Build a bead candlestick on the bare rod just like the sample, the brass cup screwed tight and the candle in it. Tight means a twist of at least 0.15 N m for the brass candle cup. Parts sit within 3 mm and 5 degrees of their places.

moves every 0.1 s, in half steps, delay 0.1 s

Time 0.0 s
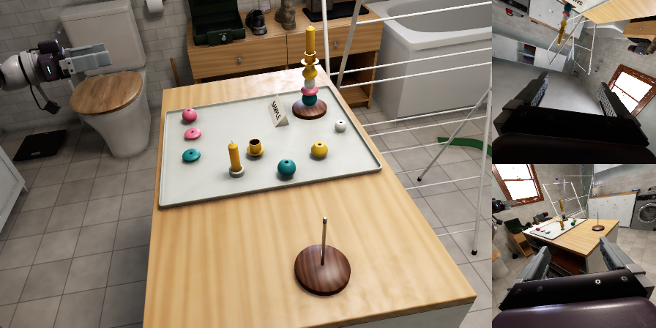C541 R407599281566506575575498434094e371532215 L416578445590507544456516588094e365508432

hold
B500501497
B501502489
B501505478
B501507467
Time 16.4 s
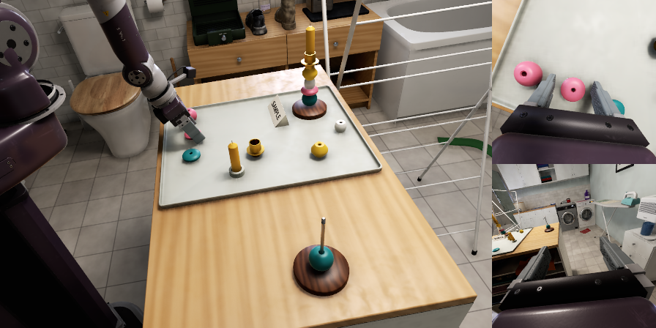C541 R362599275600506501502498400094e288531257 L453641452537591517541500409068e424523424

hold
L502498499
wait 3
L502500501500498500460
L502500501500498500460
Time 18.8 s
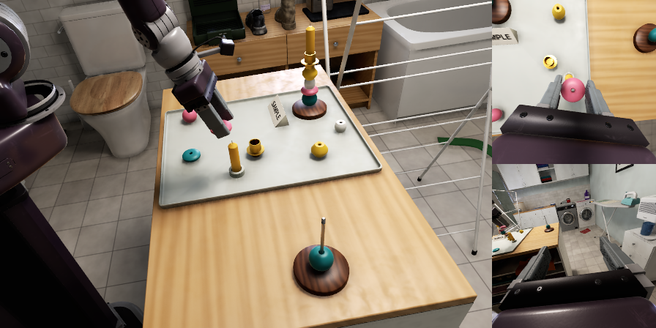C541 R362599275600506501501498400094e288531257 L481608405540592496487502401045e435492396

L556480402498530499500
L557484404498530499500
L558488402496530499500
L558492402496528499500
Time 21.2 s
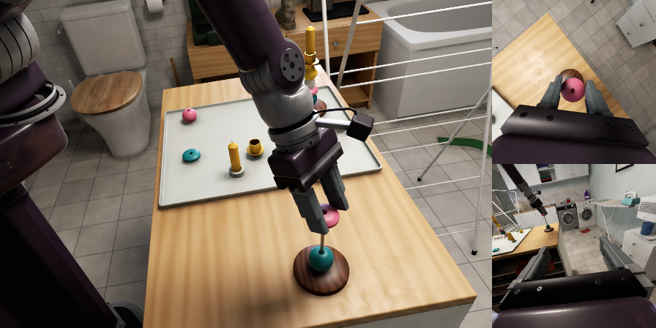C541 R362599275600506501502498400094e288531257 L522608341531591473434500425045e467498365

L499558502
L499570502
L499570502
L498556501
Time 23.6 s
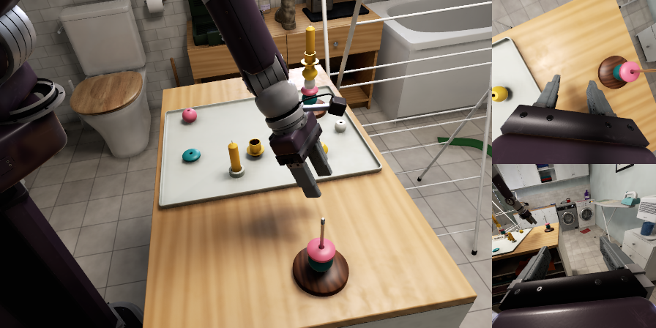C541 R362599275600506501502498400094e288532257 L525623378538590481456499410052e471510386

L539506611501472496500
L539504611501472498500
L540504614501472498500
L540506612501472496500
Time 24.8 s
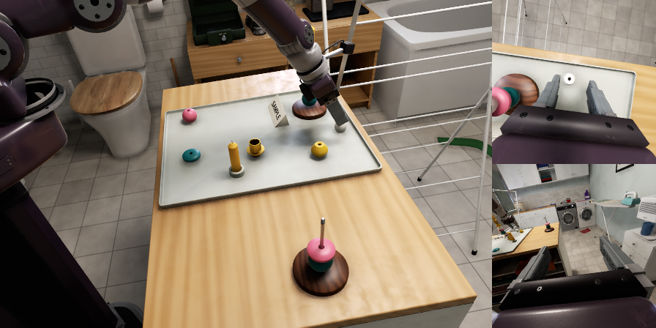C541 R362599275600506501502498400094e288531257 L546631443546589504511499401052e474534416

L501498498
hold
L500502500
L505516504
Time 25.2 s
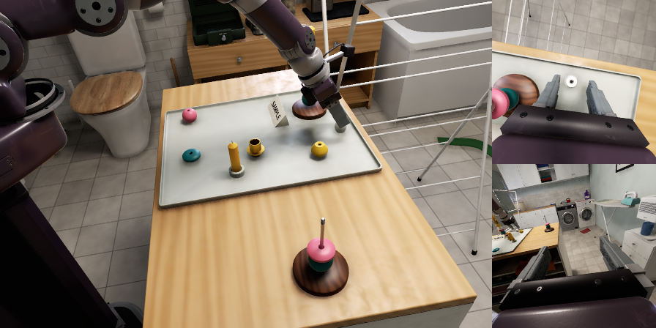C541 R362599275600506501502498400094e288532257 L547632443546588506514500401052e475535416

L510530507
L513536506
L510532503
L504518499
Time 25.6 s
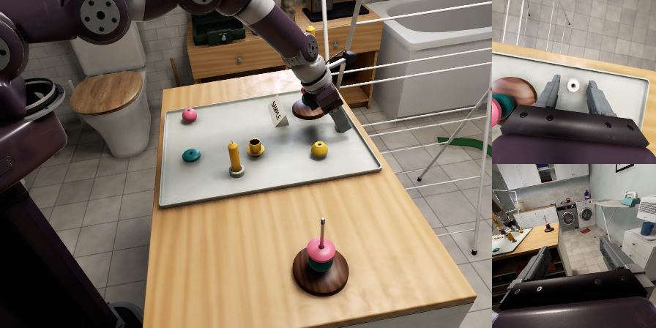C541 R362599275600506501502498400094e288531257 L549638444546589506514500401052e475543416

hold
L500498500
hold
hold
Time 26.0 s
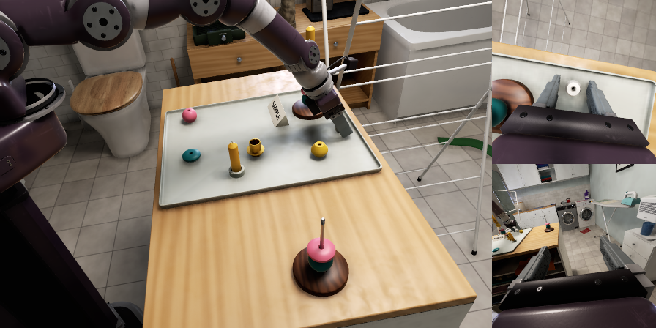C541 R362599275600506501502498400094e288531257 L549641444546588506514500401052e475546416

hold
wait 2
L496496499
hold
hold
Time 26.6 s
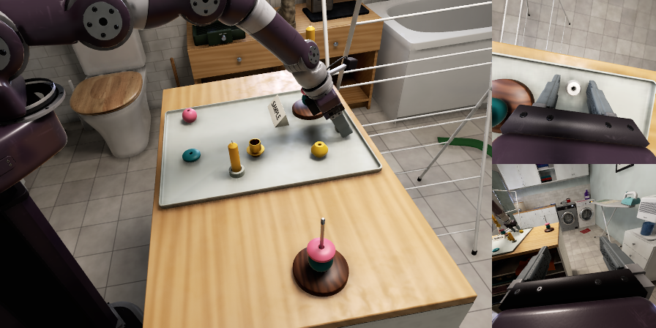C541 R362599275600506501502498400094e288532257 L549640444546588507514500401052e475546416

hold
L500498500500500500460
L500498500500500500460
L498498499500500500463
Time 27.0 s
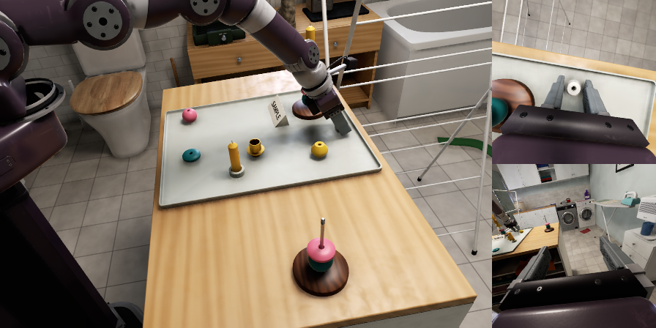C541 R362599275600506501502498400094e288532257 L549640444546588506514500401029e475546416

hold
L499482498500502500500
L499456496500504500500
L492436477500510500500
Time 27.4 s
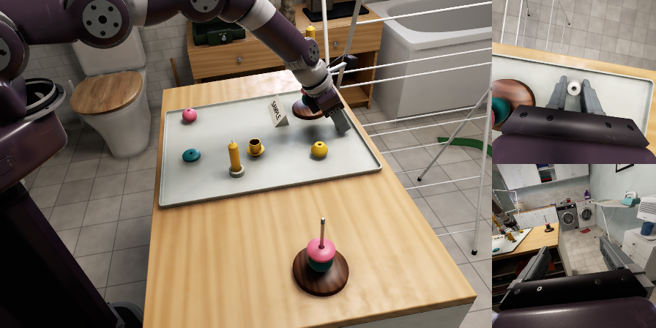C541 R362599275600506501502498400094e288532257 L549638444546588506513500401028e475545416

L477432443500518500500
L466442415498524501500
L460454401498526501500
L458464394499528502500
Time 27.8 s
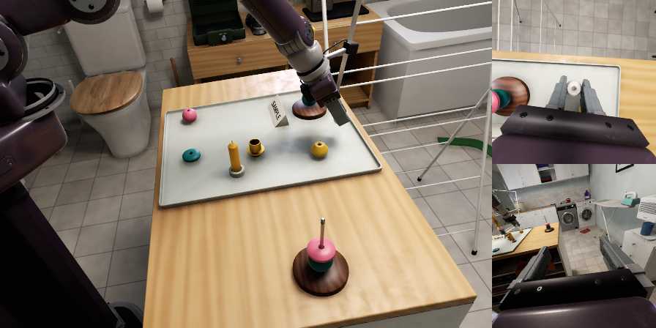C541 R362599275600506501501498400094e288532257 L545625431547588500500500400028e475527413

L456468392499528502500
L455470391499528502500
L455470391498528501500
L455468391498526501500
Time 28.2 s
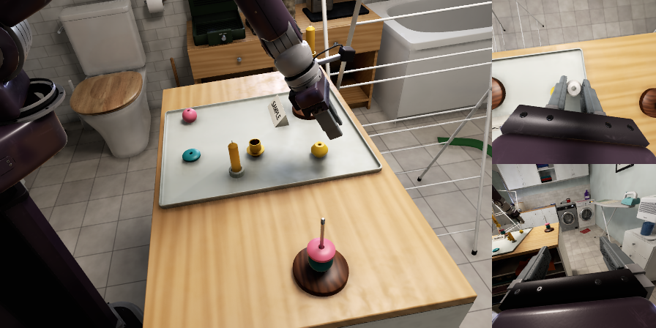C541 R362599275600506501501498400094e288532257 L536618408546588491480501402028e473513403

L456468393498526501500
L456470393499528502500
L456470392499528502500
L456470392498528501500
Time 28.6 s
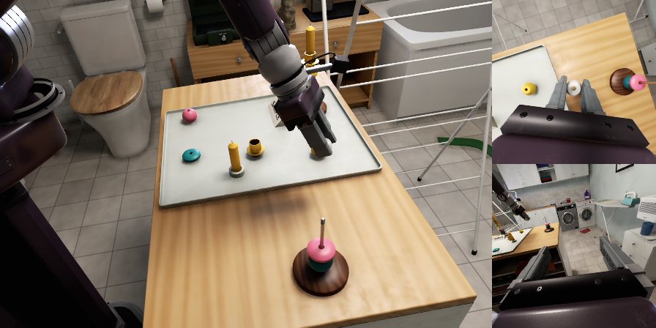C541 R362599275600506501501498400094e288532257 L528611386544588483462501408028e468503392

L456468393498528501500
L456468393499528502500
L456470393499526502500
L459474405498524501500
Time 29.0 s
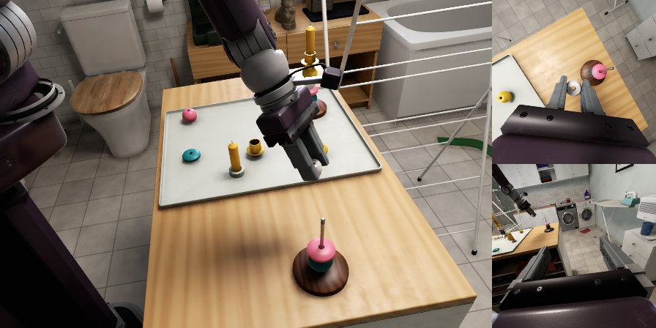C541 R362599275600506501501498400094e288532257 L519605363539589475444501417028e463496380

L467478426498520501500
L480486453498514501500
L490494478
hold
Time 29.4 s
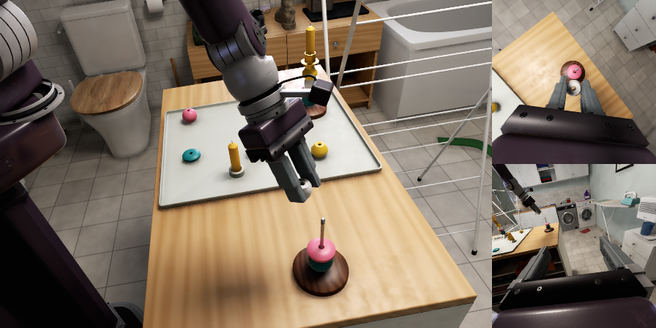C541 R362599275600506501502498400094e288532257 L514601349535589469435500424028e459491372

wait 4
L499500502
hold
hold
hold
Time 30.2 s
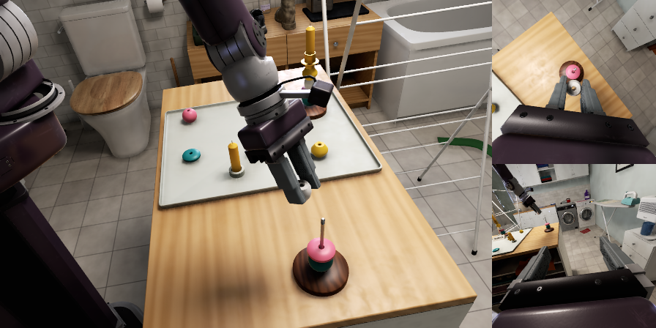C541 R362599275600506501502498400094e288532257 L513601349535588469435499424028e459491372

L514504487
L528508475
L534512470501502498500
L531516472
L520518483
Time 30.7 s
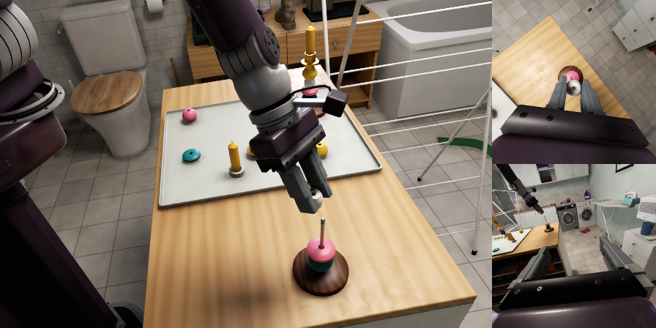C541 R362599275600506501501498400094e288531257 L518603345535589469434499425028e462494369

L506520495
L499526502
L499536502
L499554502
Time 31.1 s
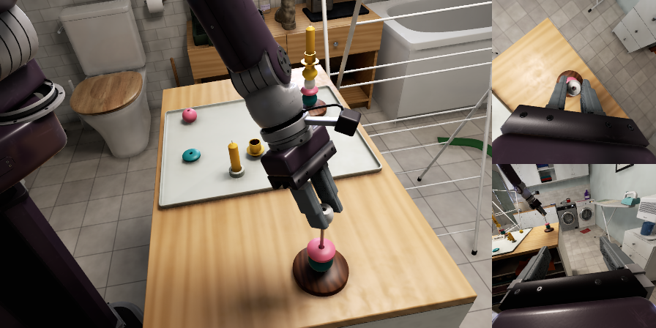C541 R362599275600506501502498400094e288531257 L521608342535588469434500425028e465499367

L499568502
L498562501
L497544503
L497522503
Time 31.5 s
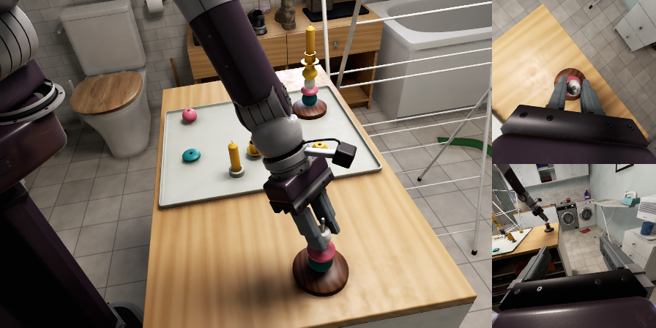C541 R362599275600506501502498400094e288531257 L521621342535588469434500425028e468510366

hold
hold
hold
L499502502500500500518
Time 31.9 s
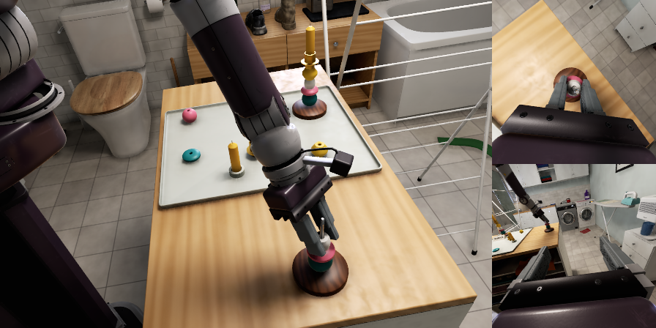C541 R362599275600506501502498400094e288532257 L521624342536588469434500425028e468513367

hold
hold
hold
L497494503
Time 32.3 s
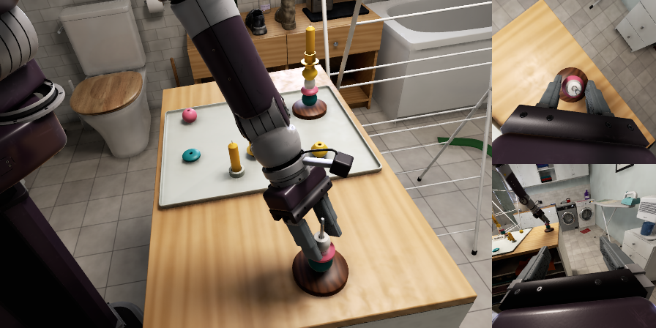C541 R362599275600506501502498400094e288532257 L521624342536588469434500425046e468513367

L482480518500498500500
L472466538500496500516
L474464567499490502500
L485474594499484502500
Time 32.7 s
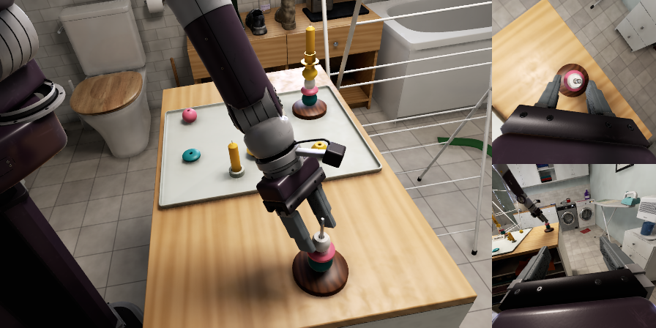C541 R362599275600506501502498400094e288532257 L518620346536588469435500424063e465509369

L504494609501480502500
L518508616501476502500
L525514615501474502500
L527514614502474501500
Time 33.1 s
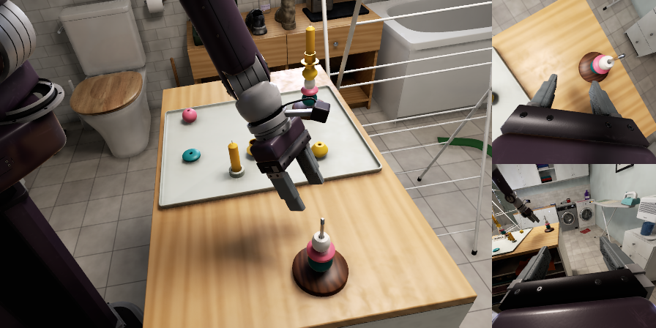C541 R362599275600506501502498400094e288532257 L517618367539588474447499415062e465506381

L525514614502474501500
L525514615502474501500
L525512615502474501500
L527512616502474501500
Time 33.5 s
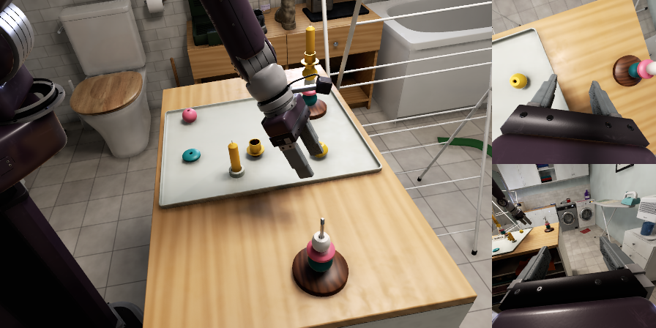C541 R362599275600506501502498400094e288531257 L523622391542589482463499407062e467510394

L527514616502472501500
L525520609502474501500
L521530579502478499500
L517536542502482499500
